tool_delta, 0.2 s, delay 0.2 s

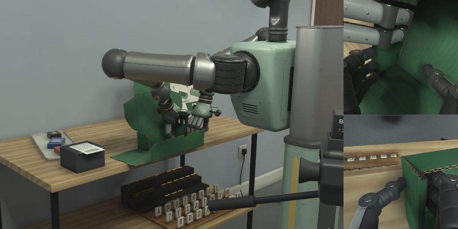R 122 512 1822, -16 97 -16, -68 -23 -70, 6, tips 0 1 143, 23 24 146, 0 24 146, -23 24 146. L 29 484 1825, 29 79 54, -39 61 -68, 73, tips 0 45 145, 23 -46 147, 0 -46 146, -23 -43 147. Base. Camera 1302, 0 22 97, 100 -1 0

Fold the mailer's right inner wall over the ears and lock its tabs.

R498499499499500500502t500499500i500501500m500501500r500501500 L496502487492500499497t500497500i500499500m500499500r500504500 B500500500
